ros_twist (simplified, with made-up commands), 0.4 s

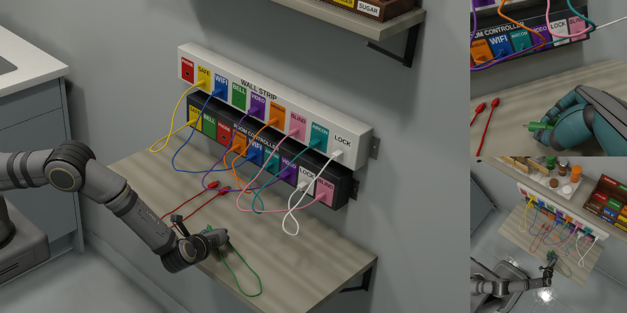R 510 -305 31, 46 72 -51, 84 -54 1, 3, tips 13 28 104, 13 49 105, 5 37 54. Base. Camera -403 -1266 1139, 60 58 -55, 71 -70 3

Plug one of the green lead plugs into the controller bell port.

twist: {linear: {x: -0.004, y: 0.170, z: 0.081}, angular: {x: -0.02, y: 0.01, z: -0.76}}
gripper: {position: 0.000}
thumb: {thumb_x: 0.000, thumb_y: -0.003, thumb_z: 0.000}
index: {index_x: 0.000, index_y: 0.000, index_z: 0.000}
middle: {middle_x: 0.000, middle_y: -0.002, middle_z: 0.005}
cmd_vel: {linear: {x: 0.000, y: 0.000}, angular: {z: 0.000}}
